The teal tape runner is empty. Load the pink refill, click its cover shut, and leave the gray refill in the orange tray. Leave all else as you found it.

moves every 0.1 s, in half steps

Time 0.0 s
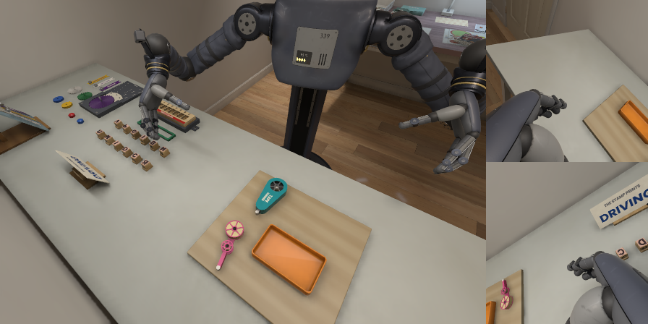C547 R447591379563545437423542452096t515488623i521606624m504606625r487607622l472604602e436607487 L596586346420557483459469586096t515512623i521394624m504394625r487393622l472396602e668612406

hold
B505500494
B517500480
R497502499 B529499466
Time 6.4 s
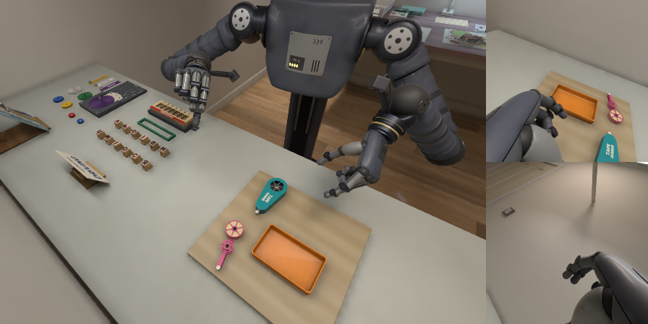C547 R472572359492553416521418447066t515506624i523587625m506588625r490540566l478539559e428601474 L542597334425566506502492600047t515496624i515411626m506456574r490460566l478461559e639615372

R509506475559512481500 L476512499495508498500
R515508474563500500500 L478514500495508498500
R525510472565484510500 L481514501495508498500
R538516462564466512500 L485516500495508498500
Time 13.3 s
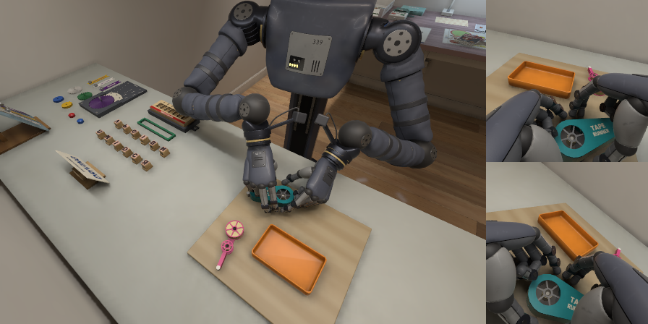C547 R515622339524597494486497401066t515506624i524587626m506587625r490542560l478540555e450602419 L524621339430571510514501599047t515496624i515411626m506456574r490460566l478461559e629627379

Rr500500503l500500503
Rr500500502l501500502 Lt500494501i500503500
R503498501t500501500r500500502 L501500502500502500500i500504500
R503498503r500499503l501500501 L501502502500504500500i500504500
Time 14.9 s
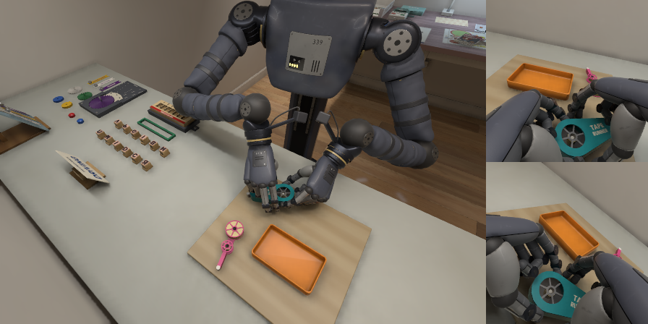C547 R516622340524597494486497401066t515506624i524587626m506587625r490540566l478539560e450602419 L524620339430571511516500599031t514485624i515422625m506456569r490460562l479460556e629626378

L500498500t506454483i506546482m500500497r500500497l500500498
hold
Lt506456484m500500497r500499497l500499498
hold
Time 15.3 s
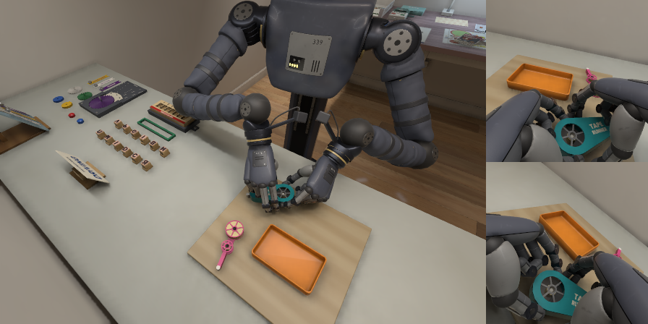C547 R516622340524597494486497401066t515506624i524587626m506587625r490540566l478539560e450602419 L524619339430571511516500599030t515484624i515420625m506456566r490460559l479460553e629626378

Rt500505500i500496500m500495500
Lm500499498r500499499l500499499
Rt500504500i500496500m500495500
Rt500504500i500496500m500495500
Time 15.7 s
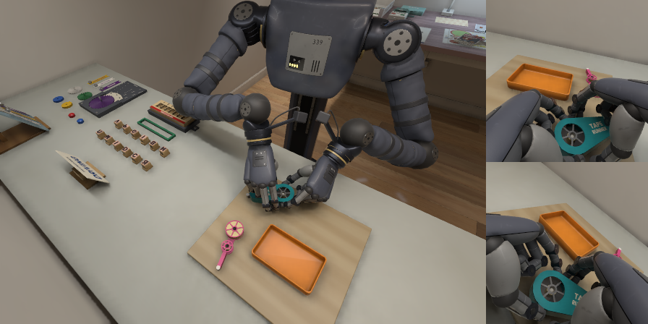C547 R516622340524597494486497401058t515510624i524583626m506582625r490540566l478539560e450602419 L524619339430571511516500599031t516484624i515420625m506455563r490459557l478458552e629626378

Rt500504500i500495500m500495500 Lr500499499
Rt500504500i500495500m500495500
Rt500504500i500495500m500495500
Rt500504500i500500499m501500500
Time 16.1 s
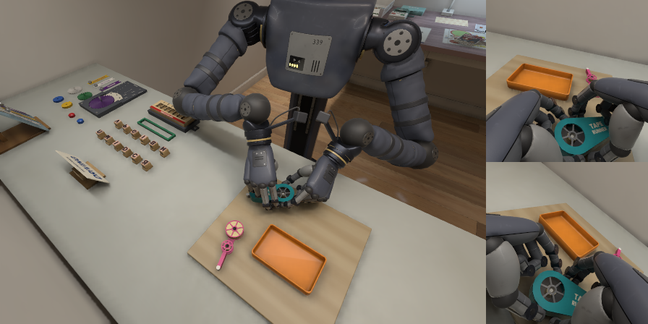C547 R516622340524597494486497401048t515515625i524579626m506577625r490540566l478539560e450602419 L523619339430571511516500599031t516484624i515420625m506455563r490458556l478458551e629626378

Rt500504500i500501500m500501500
Rt500507499i499495500m500495499
Rt502525494i499484498m499485496r500501498l501501498
Rt504540486i498475494m499477492r500500497
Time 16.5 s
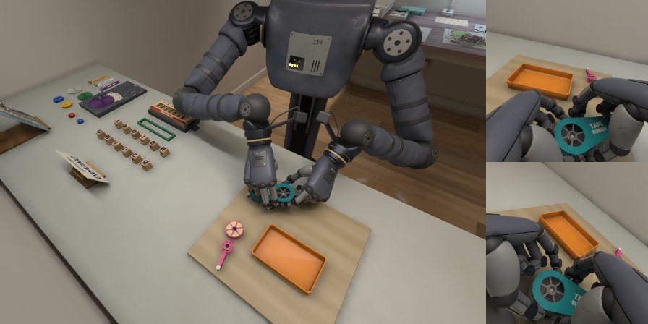C547 R516622340524597494486497401043t515519624i524577626m506576625r490540565l479539558e450602419 L524619339430571511516500599031t515484624i515420625m506455563r490458556l478458551e629626378

Rt505545482i498474493m499475491r500500497l501500497
Rt506546480i497472492m499474490r500500497l501500498
Rt506546481r500500497l500500498
Rr500500497l500500498
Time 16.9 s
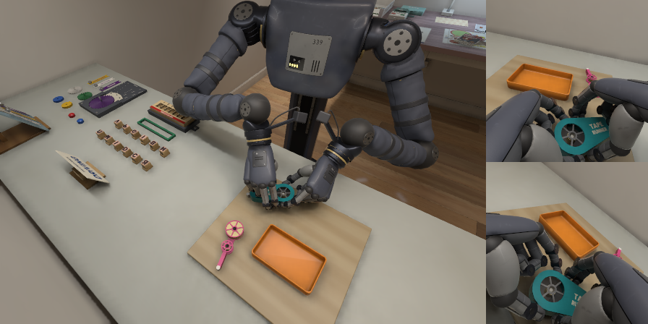C547 R516622340524597494486497401041t514519624i523577625m506575625r490540561l479540556e450602419 L524619339430571511516500599031t515484624i515420625m506455563r490458556l478458551e629626378

Rr500500497l500500498
L500496500
R500504500t506546480r500501497l500501498 L500492500
R500506500 L500488500
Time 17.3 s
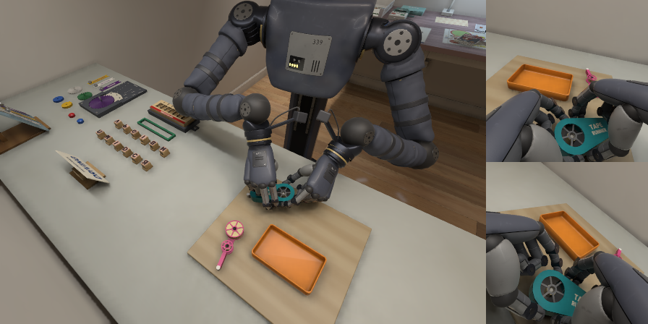C547 R516622340524597494486497401041t514519624i523576625m506575625r490540558l479540553e450602419 L524619339430571511516500599031t514484624i515420625m506455563r490458556l478458551e629626378

R499508503 L500488500
R499512503r500501499l500501498 L500488500
L500488500
R498514501 L500488500
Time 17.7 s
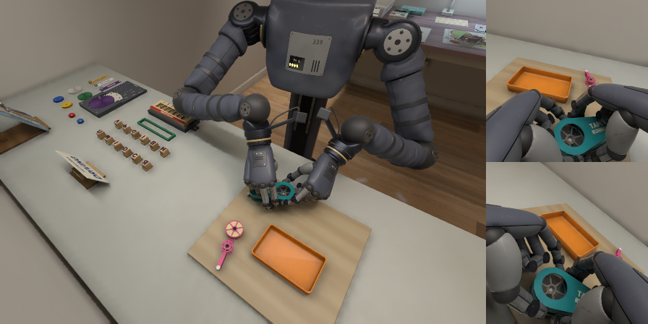C547 R516622340524597493486497401041t515519624i523576625m506574625r490541557l478541551e450603419 L523616339430571511516501599031t515484624i515420625m506455563r490458556l478458551e628625377

R500512500i498474493m499476491r499501499 L502492499
R500512500 L502498499
hold
L499498498
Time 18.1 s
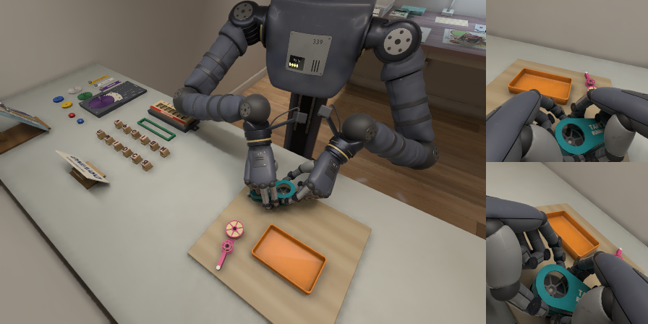C547 R516622340524597493486496401041t514519624i523576625m505574625r490542556l478541551e450603419 L524616339430571511516501599031t516484624i515420625m506455563r490458556l478458551e628625376

R500514500 L499498498
L500498500
R498516501 L500498500
L499498498
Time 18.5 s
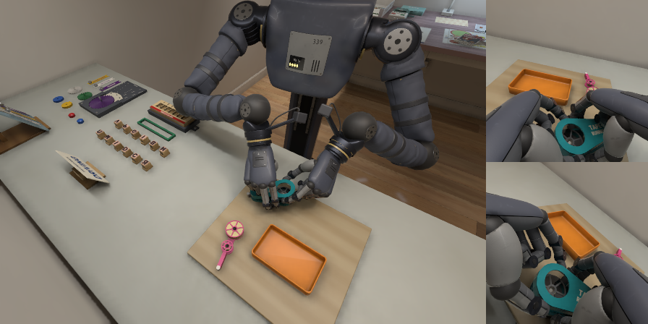C547 R516622340524597493487496401041t515519624i523576625m505574625r490542556l478541551e450603419 L524615339430571511516501599031t516484624i515420625m506455563r490458556l478458551e628625376

hold
hold
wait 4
L498502496
hold
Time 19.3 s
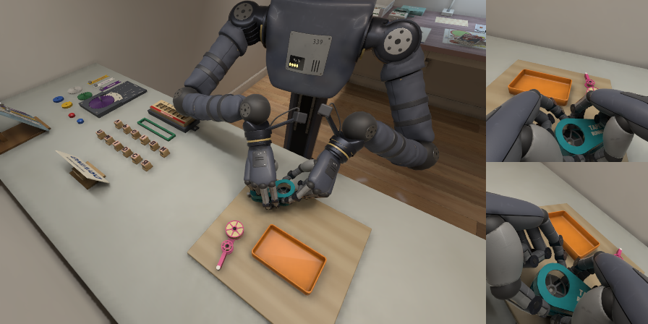C547 R516622340524597493487496401041t515519624i523576625m505574625r490542556l478541551e450603419 L524615339430571511516501599031t516484624i515420625m506455563r490458556l478458551e628625376

L499500498
Lt504456484i507548481r499499500
R500514500t504537488i499480496m500482495r500501500 Lt503459486i506545484
R500506500t501513498i500493499m500494499 Lt502466490i505537489r500499499l500500499
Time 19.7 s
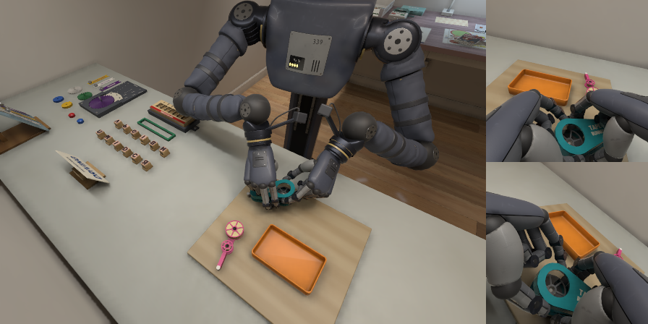C547 R516622340524597493486496401041t515519624i523576625m505574625r490542556l478541551e451603419 L524615339430571511516501599031t515484624i515420625m506455563r490457556l478458551e628625376

R498496501t500499500i500501500m500501500r500499500 Lt501473494i504531493
R500494500t500498500i499502500m500502500r500499500 Lt501477495i503527494
Rt500498500i500503500m500503500 Lt501480497i502524496
R500498500t500497500i500504500m500504500 Lt501481497i501521497
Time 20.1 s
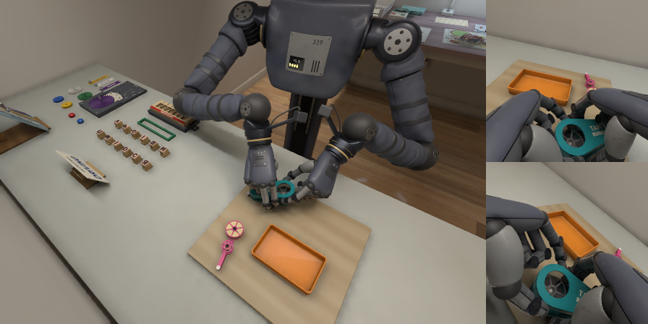C547 R516622340524597494486497401048t515515625i523579625m505577625r490542556l478541551e451603418 L523615339430571511516500599032t515486624i516421625m506455563r490457555l478458550e628625376

R498498501t500488499i500511500m500511500r500500503l500500503 L504500500t501482497i501519497
R500488500t500490499i500510500r500499504l500499503 L524496496t501482497i501517497
R500478500t500494500i500504500r500499507l501498506 L548490495t501483498
R500474500m501502500l500499504 L571486494t501484498i501516498
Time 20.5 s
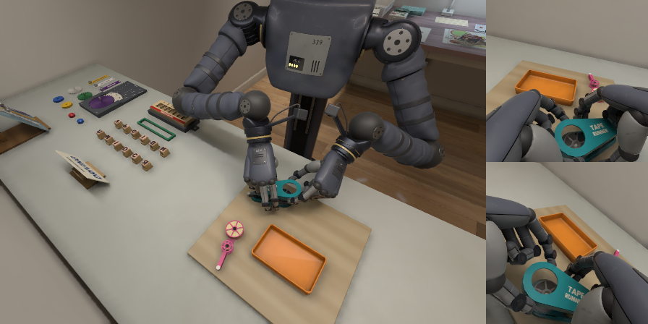C547 R516619340524597494486497401068t515505624i523589625m506587625r490541561l478540555e451601418 L529614338430571511516500599033t514487624i515422625m506455563r490457555l478458550e633623377

R502474499r500500504l500500503 L587486489
R506484498501492497500t501501500r500500502l500500502 L597486487t502484498i502515498e608442530
R510496498502482495500r500500502 L597486489i502515498
R512502497501474493500t500501500 L581488492t501485498
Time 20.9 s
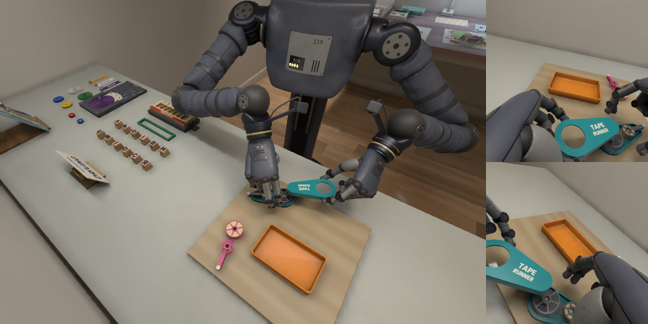C547 R517616340526596496493498400067t515506624i523588626m506588625r490540565l478540558e450600417 L549611336430571511516501599033t515487624i515421626m506455563r490457555l478458550e655611383

R512502497501472493500l501500501e493494503 L556492494
R512502497501472493500 L529496496
R511502495501474493500
R511502495503476492500
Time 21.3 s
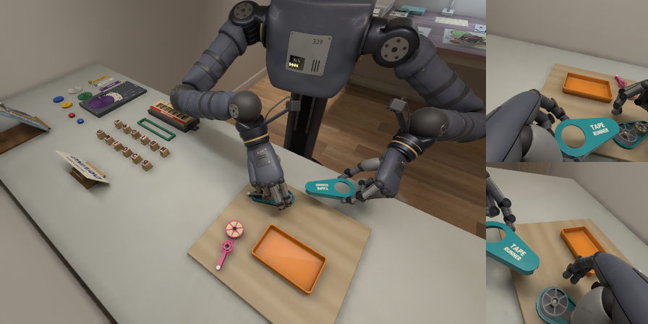C547 R520616339531595503514499401067t515506624i523588626m506588625r490540566l479540559e450599417 L557610335430571511516501599033t515487624i515421626m506455563r490457555l478458550e663605387

R510500498501480493500
R506500500
R502500499
R500500500500500500500
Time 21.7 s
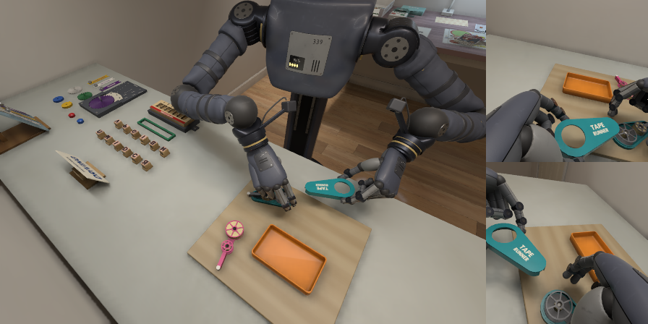C547 R522616339533594507522499403067t515506624i523588626m506588625r490540566l479540559e450599416 L557610335430571511516501599033t515487624i515421626m506455563r490457555l478458550e663605387

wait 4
L501498502
hold
hold
hold
Rt500499500i500501500m500499500
Rt500495501i498505501m499489498
